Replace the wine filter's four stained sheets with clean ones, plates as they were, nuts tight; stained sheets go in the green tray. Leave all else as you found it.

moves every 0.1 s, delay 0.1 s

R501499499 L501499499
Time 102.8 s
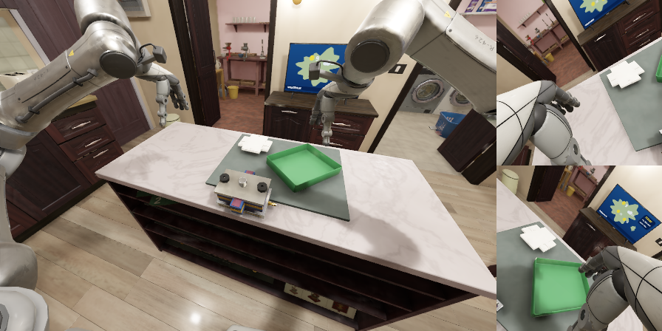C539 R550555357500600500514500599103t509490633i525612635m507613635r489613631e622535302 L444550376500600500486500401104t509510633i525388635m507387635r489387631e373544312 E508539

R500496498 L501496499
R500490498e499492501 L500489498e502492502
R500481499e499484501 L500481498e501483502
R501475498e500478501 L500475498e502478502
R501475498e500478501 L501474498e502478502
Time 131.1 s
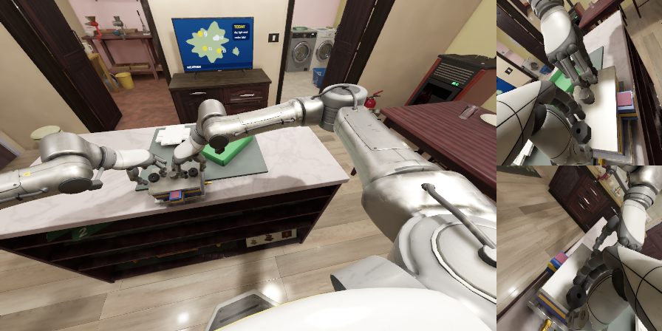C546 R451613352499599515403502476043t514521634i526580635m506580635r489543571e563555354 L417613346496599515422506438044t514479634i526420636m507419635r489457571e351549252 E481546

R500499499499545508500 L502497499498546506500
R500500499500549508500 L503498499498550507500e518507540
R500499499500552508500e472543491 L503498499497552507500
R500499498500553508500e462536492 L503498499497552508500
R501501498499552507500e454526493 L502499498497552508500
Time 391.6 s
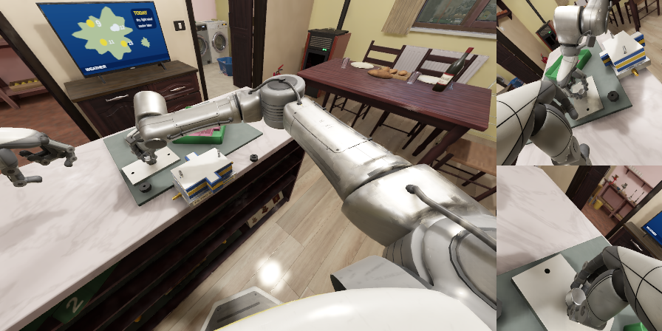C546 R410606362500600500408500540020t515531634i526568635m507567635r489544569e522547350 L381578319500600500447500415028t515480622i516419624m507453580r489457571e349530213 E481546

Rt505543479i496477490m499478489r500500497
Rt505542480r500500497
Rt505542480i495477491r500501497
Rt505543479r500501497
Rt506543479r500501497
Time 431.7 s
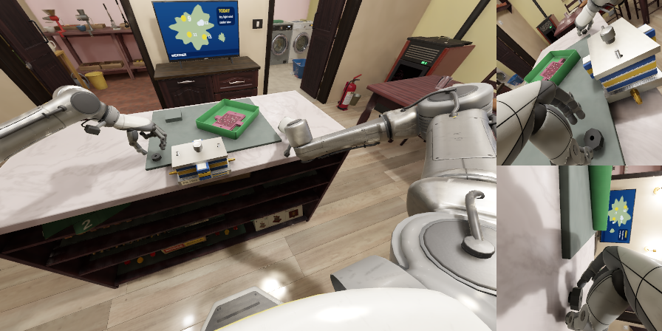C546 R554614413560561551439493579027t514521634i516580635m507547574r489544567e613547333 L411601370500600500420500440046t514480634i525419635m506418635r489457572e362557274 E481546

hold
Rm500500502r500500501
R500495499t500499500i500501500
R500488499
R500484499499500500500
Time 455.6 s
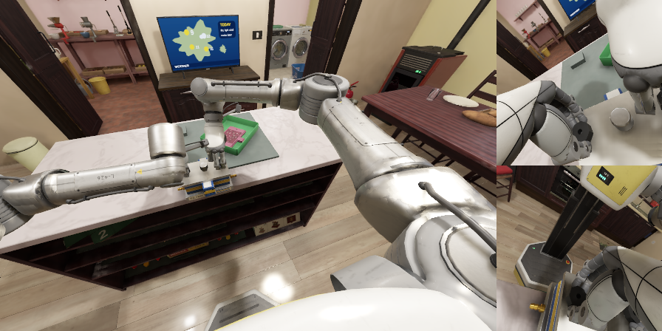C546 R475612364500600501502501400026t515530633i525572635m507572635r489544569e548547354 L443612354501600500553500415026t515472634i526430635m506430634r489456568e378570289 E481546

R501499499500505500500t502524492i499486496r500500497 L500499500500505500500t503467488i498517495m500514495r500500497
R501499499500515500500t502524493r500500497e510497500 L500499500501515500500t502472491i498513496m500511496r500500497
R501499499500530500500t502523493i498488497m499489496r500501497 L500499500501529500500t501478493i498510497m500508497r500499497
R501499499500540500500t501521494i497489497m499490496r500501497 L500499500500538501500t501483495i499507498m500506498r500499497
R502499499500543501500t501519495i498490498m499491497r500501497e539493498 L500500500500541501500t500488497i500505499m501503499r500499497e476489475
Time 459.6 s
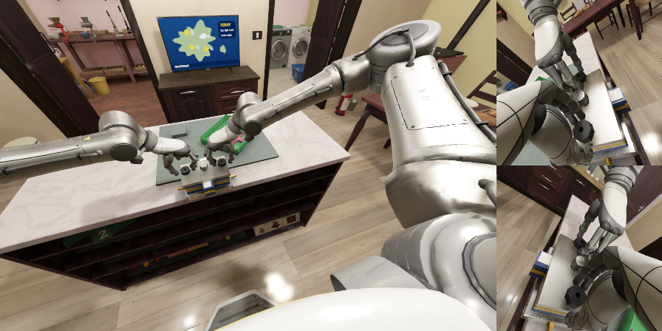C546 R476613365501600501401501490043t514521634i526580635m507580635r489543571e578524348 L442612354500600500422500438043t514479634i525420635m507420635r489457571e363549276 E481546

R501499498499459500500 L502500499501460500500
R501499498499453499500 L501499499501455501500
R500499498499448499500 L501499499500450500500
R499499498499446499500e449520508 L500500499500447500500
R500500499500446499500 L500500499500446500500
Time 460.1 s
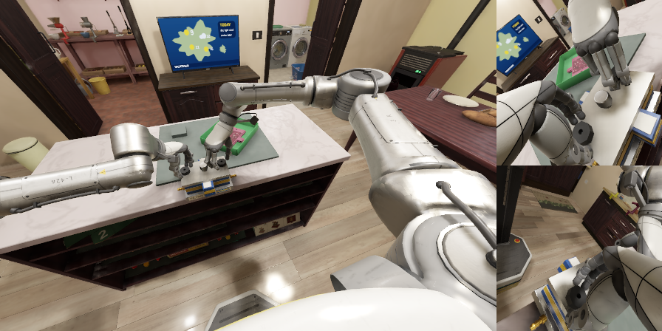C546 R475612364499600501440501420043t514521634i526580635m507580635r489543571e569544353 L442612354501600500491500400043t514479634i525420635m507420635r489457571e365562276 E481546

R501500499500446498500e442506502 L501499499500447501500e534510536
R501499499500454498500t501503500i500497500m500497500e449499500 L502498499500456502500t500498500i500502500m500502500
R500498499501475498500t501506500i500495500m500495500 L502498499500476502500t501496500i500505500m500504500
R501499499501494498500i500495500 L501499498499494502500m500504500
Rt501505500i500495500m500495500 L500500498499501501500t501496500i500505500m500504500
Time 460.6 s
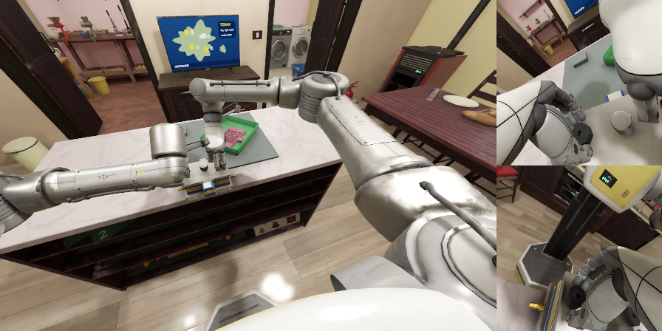C546 R475613364499600500506501400035t514525634i526577635m507577635r489543571e547546354 L443613354501600501557500418037t514476634i525423635m507423635r489457571e378568290 E481546

R501499499500502499500t501504500i500495500m500495500 L500500499500502501500i500505500m500504500
Rt500502500i500499500m500499500 Lt500500501m500504500
Rt501515496i499494498m500495498r500500498 Lt500493499i500502499m500502499r500500499
R501500499501500500500t503527491i498488496m499489495r500500497 Lt502478494i499508497m499508497r500500497
Rt503528490i498486496m499487495r500500497 Lt504465487i498514495m499513494
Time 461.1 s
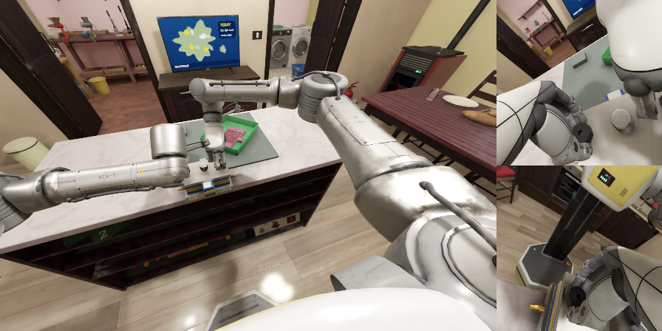C546 R475613364500600500504500400027t515529634i526572635m507573635r489543570e547546354 L442613354500600501555501417030t515474634i525429635m507428634r489457571e378568290 E481546

Rt502527491i498486496r500500497 L500499499t503467488r500500497
R501499499500501500500t502526491r500500497 L500499499500501500500t503467488i498515496m500514495r500500497
R501499499500504500500t502524492i498487497m500490497r500500497 L500498500500504500500t503468489m500513496r500500497
R501499499500512500500t501522493i498489497m500491497r500501497 L500499500500511500500t502471490i498514496m500512496r500500497
R501499499500526500500t501519494i498490497m500492497r500501497 L500499500500525500500t502475492i499511497m500509496r500499497
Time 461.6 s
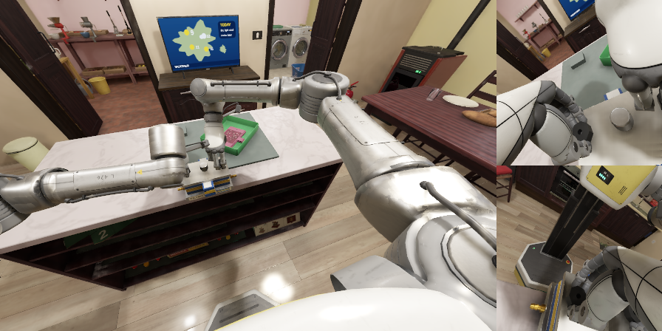C546 R475613364501600501500501400025t515530634i526572635m506572635r489544565e548546354 L443613354500600501551500414026t515472634i525430635m507430634r489457566e378568289 E481546

R501499499500537501500t501517495i499491498m500493498r500501497e532496500 L500499499500537500500t501481495i499507498m500506498r500499497e475490476
R501499499500542501500t500515496m500494498 L500499499500542500500t500486497i499505499m500504499r500499497
R501499499500543501500t500515496i499492498r500501498 L500499499501543500500t500489497i499504499m500503499
R501499499500543501500t500514496e538487494 L500499500501543499500t500491498i500504499m500503499r500499498e480484477
R501499499501543501500t500514496i499493498m500495498r500502499 L499499499500543499500t500490498r500498499
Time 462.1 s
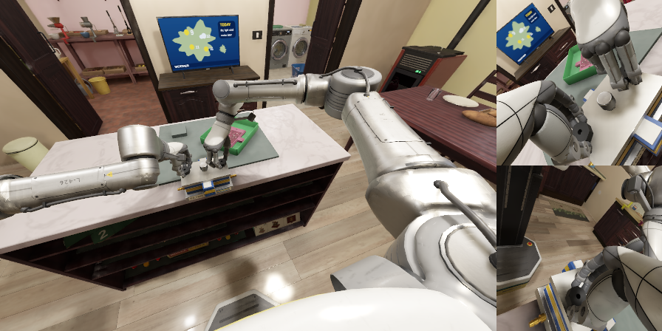C546 R475613364501600501437501422026t515529634i526572635m506572635r489545561e564543353 L443613354500600500487500401028t515473634i525429635m507429635r489455561e367563279 E481546

R501500499501543501500t500514496 L499499499500542499500t500485496i499506498m500505498
R501499500501542501500t500516496i499492498m500494498e522472491 L499499500501540499500t501481495i498509497m500508497
R501499500501538501500t500518495i498490498m500493498 L499499500501536499500t501480494i498510497
R501499500501534501500t500519494i498489497m500492497 L499499500500533500500t501478494i498511497m500509497
R501499499500532501500t500519494e508488495 L499499501500532500500t501478494
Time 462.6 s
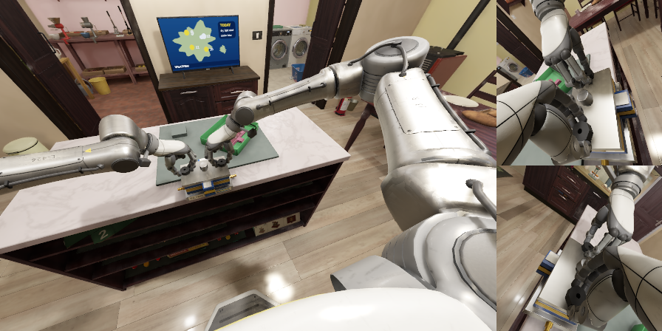C546 R475613365502600501401502484026t515530634i526573635m507572635r489547560e577530349 L443613354500600501425501433027t515471634i526429635m507429634r489453560e362552274 E481546

R501500498500531501500t500518495e516517499 L499499501500531500500t501478494i498512497
R501500498501532501500t500517495i498490497 L499499501500532500500t500480494
R501500499501536501500t500517495 L500499501500535501500t500482495
R500499499501540501500t500517495 L500499500500540500500t500483495i499511497m499508497
R500499499501543501500t500518495i498489497 L500499501500542500500t500484496
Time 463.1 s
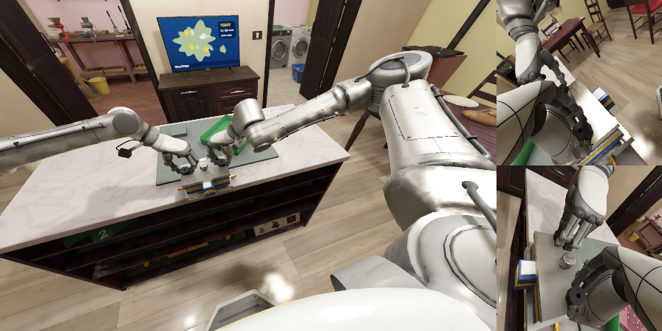C546 R475613364501600500410501544026t515530634i526573635m507572635r489547560e583536348 L442613354500600501401500487027t515471634i526428635m507429635r489453560e367550281 E481546

R500499499501543501500t500518495 L500499501500542500500t500485496i498510497
R500499499501543501500t500518494e471513508 L500499500500542501500t500486496m500507497
R500499499501543500500t500518494 L500499501501543501500t499486496e536501532
R500499500501543499500t500519494 L500498501501543501500t499486496
R500499500501541499500t500515496i499490498m500493498 L500498501500541501500t500488497i499509498m500507498
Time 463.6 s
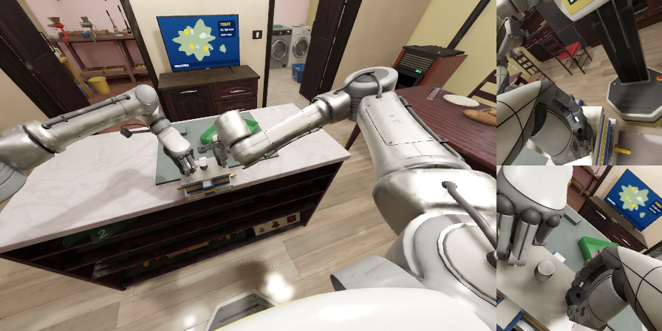C546 R475612364500600500466500594026t515530633i526573635m507572634r489547560e574544352 L442612354501600501420500560027t515471634i525428635m507428634r489453560e381554295 E481546

R500498500501528499500t500506498i500497499m500498499 L500499501500528501500t500495499i500504499m500503499
R500499499501513499500t500501500i500501500m500501500 L500499501500513501500t500501500i500501500m500501500
R500499499500502500500t500501500m500501500 L500499500500502501500i499500500m500500499
R500499499500497500500t500501500i499501500m500501500 L501499499500497501500t500502500i499500500
R500499500500495500500t500500499i500501500m500501500 L501499499500495501500m500500499
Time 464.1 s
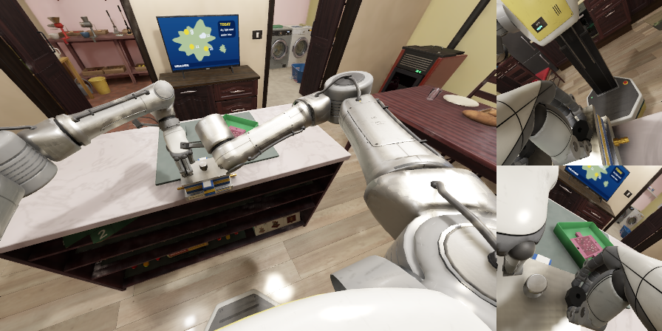C546 R475612364500600501498499600029t515528634i526574635m507573635r489547560e563546354 L442612354501600500443500582030t515472634i526425636m507426635r489453560e390555302 E481546

R500499499500492499500t500498500i500503500m500503500 L500499500500492500500t500503500i500498500m500498500
R501499499500476499500t499494500i500506500m500506500r500499503e522496497 L500500500501476500500t499506500i500494499m500494500r500501503e485499490
R501500499500458500500t499493500r500499505 L500500499501458500500i500494499r500502506
R501499498500448500500t499496500r500499506e546492491 L500498497500449499500i500496500m500496501r500503507
R501499498500445500500r500499506 L500498497500447499500i500499501m500499501r500502506
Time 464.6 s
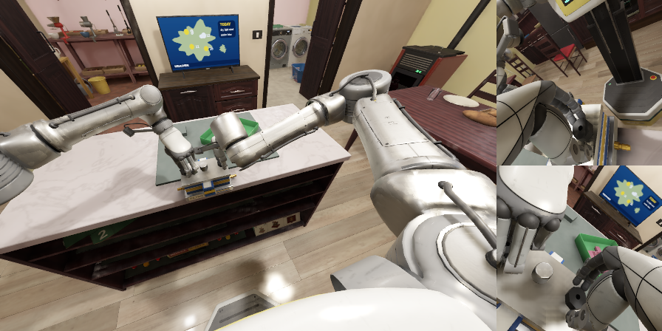C546 R475613364501600501456500590042t514521634i526580635m507579635r489546564e572545352 L443613354499600501413499550042t514478634i526419635m507420634r489455565e383555296 E481546

R501498499500445501500r500498505e528480490 L500499498500447499500r500501504
R501500499499447501500m500501500r500498504 L499501499501447499500i500501500r500500503
R500498500499454501500e497462495 L499499499501454498500e478484474
R499497500499463501500 L501498498501463498500m500499500
R500497501500468501500 L501498498501468499500
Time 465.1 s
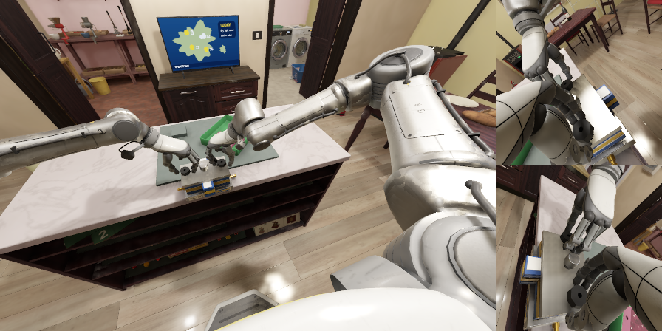C546 R476613364501600501402501520043t514521634i526580635m507580635r489543571e583533348 L442613354500600500407500464043t514478634i526420635m507420635r489457571e366549280 E481546

R500498501500468500500e487500504 L501499498501468499500e492506489
R499499499500465500500e494535509 L501500498501465499500
R500500497499462499500e491549511 L501500499501463500500
R501499498499456499500 L502499499500458500500
R501499498499450499500 L502500499500452500500
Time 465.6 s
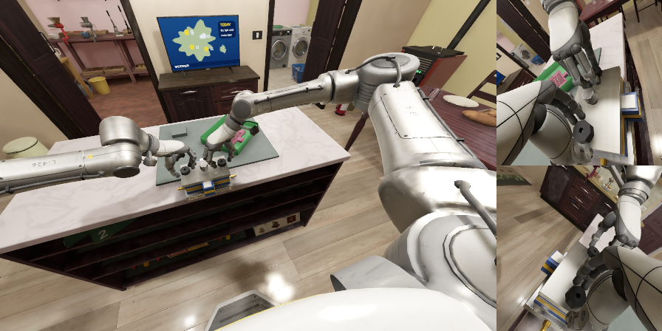C546 R475613365501600502409501458043t514521634i526580635m507581635r489543571e578536350 L442612354500600500446500416043t514478634i526420635m507420635r489457571e362551274 E481546

R500499498499447499500e453524510 L500499499501448500500
R500499498499446499500 L500499499501447500500
R500499499500446498500e442511505 L501499499500446501500
R501500499500447498500 L502500499499447501500m500501500
R501499499500462498500t501504500i500496500m500497500e456497500 L502498499500463501500t500497500i500504500m500504500
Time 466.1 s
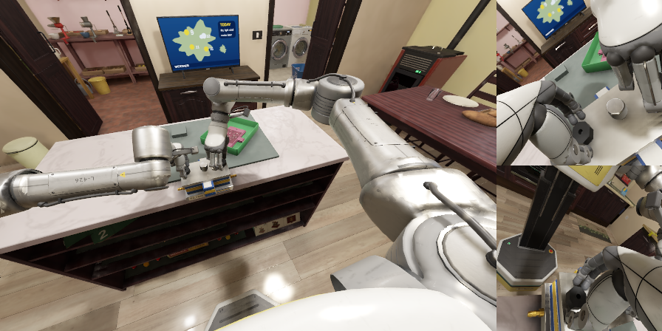C546 R475612364499600501482501402043t514521634i526580635m507581635r489543571e557548354 L442613354502600501537500407043t514478634i526420635m507420635r489457571e371563284 E481546

Rt501507500m500493500 Lt501496500i500505500m500505500
Rt501504500i500495500 L500499498500499502500i500505500m500505500
R501499498501502499500t500503500i500496500 Lt500501500i500505500m500505500
Rt500502500i500496500m500496500 Lt500501500i500501500m500501500
R501500500t500503500i500496500 Lt501487498i499506499m500506498r500500499
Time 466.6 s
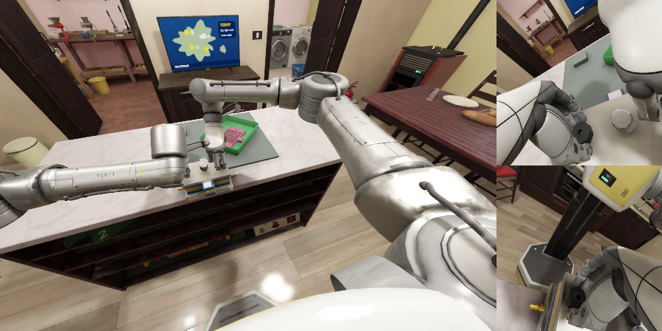C546 R475613364500600501505501400031t515526634i526574635m507574635r489543571e547547354 L442613354501600501556501417033t514476634i526427635m507427635r489457571e378565290 E481546

Rt500501500i500499500m500500501 L501499499t503470492i498513496m500513495r500500497
Rt501517496i499492498m500492497r500500499 L501499499500501500500t505458483i498520493m499519492
Rt503532489i498484495m499485494r500500497 Lt504460483r500500497
Rt503531489m499485494 Lt504462485r500500497
Rt501521493i498489497m500490496r500500497 Lt503466487i497516495m500515494r500500497
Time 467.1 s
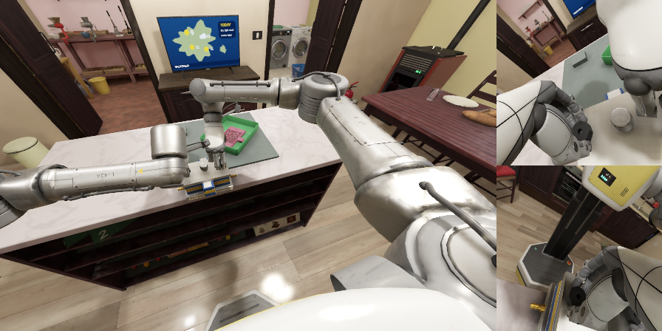C546 R475613364500600501504501400025t515530634i526571635m506571635r489543569e547547354 L443613354501600501555500417025t515471634i526430635m506430634r489456567e378565290 E481546

R501499499500501500500t501516495i498492497m500493497r500500497 Lt502474491i497512497m500511496r500500497
R501499499500504500500t500513496i498493498m500494498r500500497 L500499500500503500500t501480494i498509498m501508497r500499497
R501499499500510500500t500512497i499494498m500495498r500500497 L500499500500510500500t501485496i499507498m501506498r500499497
R501499499500524500500t500513497r500501497 L500499500500524500500t500488497i500505499m500504499r500499497
R501499499500537501500t501517496i499491498m500492497r500501497e532495500 L500499500500536500500t500491498i500503499m500503499r500499498
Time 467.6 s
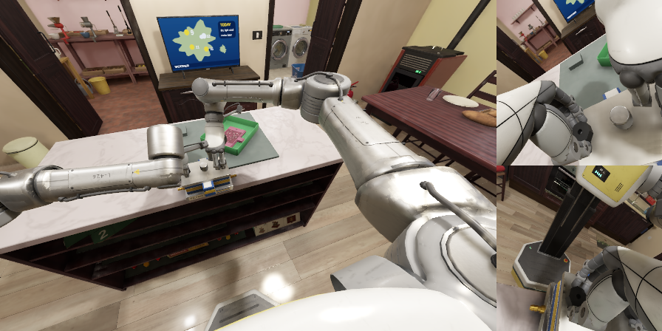C546 R475613364501600501494501400026t515529633i526572635m507572635r489544564e549547354 L443613354501600500547500411027t515473634i525430635m507430635r489455562e376565289 E481546

R501499499501542501500t501521493i498489497m500490496 L500499499501542500500t500490498r500499499
R501499499500543501500t501523493i498488497m500489496r500501498 L500499499501543500500t501484496i499505498m500505498r500498499
R501499499500543501500t501522493e538491495 L500499499501542500500t501480495i498508498m500508498e481486478
R501499499500544501500t501523493i498487497m499488496r500502499 L500499499500542499500t502477494i498510498m500509497
R501499499501543501500t501522493i498488497m499489496e529478492 L500499499500542499500t502476493i498510497m500510496
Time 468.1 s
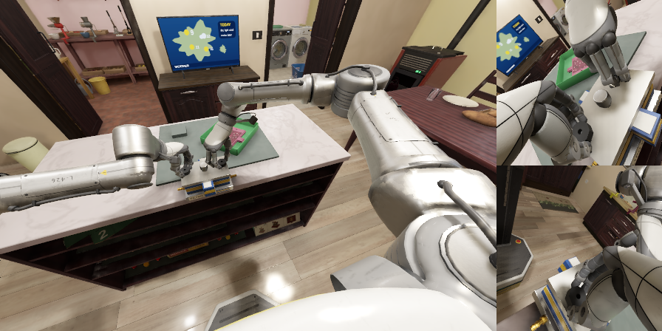C546 R475613364502600501427502432026t515529634i526572635m507571634r489545561e568542353 L443613354500600500474500403027t515472634i525429635m507430635r489453560e365560277 E481546

R501499500501542502500t501521494m499490497 L500499500501541499500t501479494m500509496
R501500500501539502500t501519494i498489497m500491497 L499499500501538499500t501481495i499509497m500508497
R502500500501535501500t501518495i498490497e508470492 L499499500500535500500t501482495i499509498
R502500499500533501500t500517496m500492498e508488495 L499499501500533500500t501483495
R501500499500532501500t500515496m500492497e516519499 L499499501500532500500t501483495
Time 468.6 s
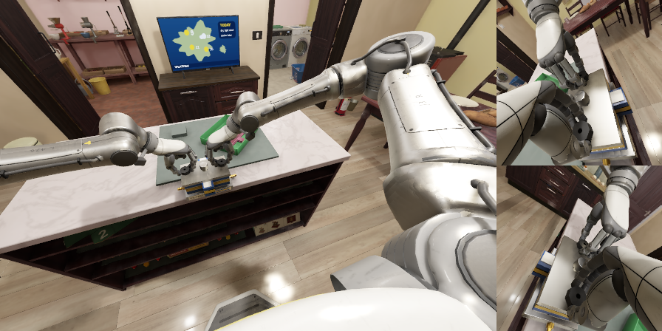C546 R475613365501600501400502495026t515530634i526572635m507572635r489547560e578528349 L443613354500600501418500442027t515471634i526428635m507429635r489453560e363548276 E481546

R501500499500534501500t500515496i498491498m500492497 L500499501500533500500t500484496
R501500499501538501500t500514496 L500499500500537500500t500485496
R501500499501541501500t500513497 L500499500500540500500t500485496m499508497
R500500499501543501500t500513497 L500499500500542500500t500486496i498509497
R500499499501543501500t500513497 L500499500500543501500t500486496
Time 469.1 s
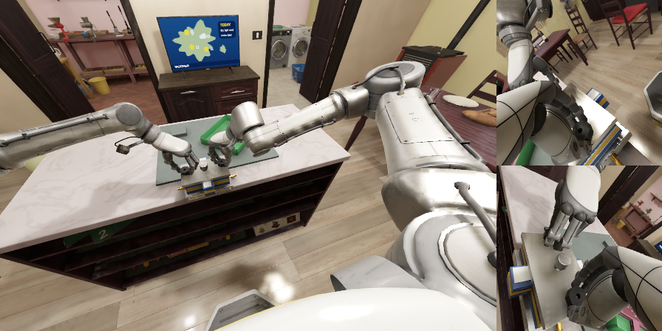C546 R475612364501600500419500558026t515529634i526572635m507572635r489547560e584540349 L443613354501600501400501504027t515471634i526428635m507429635r489453560e369551284 E481546

R500499499501543501500t500514497m500493498 L500499501500543501500t500486496e535506533
R501500499501543500500t500514497i499492498 L500498500500543501500t501484496i499511498m500509497
R500499499500543500500t500513497e460507508 L500498500500542501500t501481495i498513497m500510496
R500499499500541499500t500509497i499494498m500495498 L500498500500540501500t501485496i499510497m500508497e536500526
R500499499501526499500t500503499i499498499m500498499 L500498500500527501500t500495499i499503499m500503499
